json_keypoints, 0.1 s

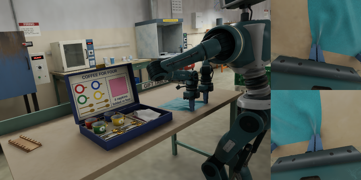R 258 -18 17, 1 1 -100, 0 -100 -1, 2. L 258 146 16, 1 0 -100, 0 -100 0, 2. Base. Camera -374 1139 449, 73 -64 -24, -67 -73 -10
{"right": {"points": [256.8, -19.2, 137.3, 257.9, -7.5, 17.4, 257.8, -29.5, 17.3]}, "left": {"points": [257.1, 146.7, 135.6, 258.0, 135.4, 15.6, 257.9, 157.5, 15.6]}, "base": [0.0, 0.0, 0.000]}

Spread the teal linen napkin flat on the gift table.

{"right": {"points": [256.7, -19.4, 134.4, 257.8, -9.4, 14.4, 257.7, -29.4, 14.4]}, "left": {"points": [256.5, 147.8, 132.6, 257.2, 138.4, 12.6, 257.1, 158.4, 12.7]}, "base": [-0.2, 0.1, 0.000]}
